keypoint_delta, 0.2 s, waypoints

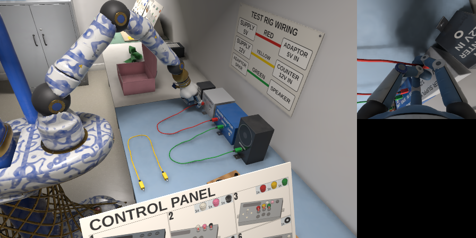R 113 634 969, 44 89 15, 84 -46 29, 7, tips 0 24 114, 5 1 144, -5 1 144. Base. Camera 669, 2 60 80, 100 -4 0

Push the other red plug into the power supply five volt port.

R519500506494502499502498501t500500498i493509499m507508498 B500500500
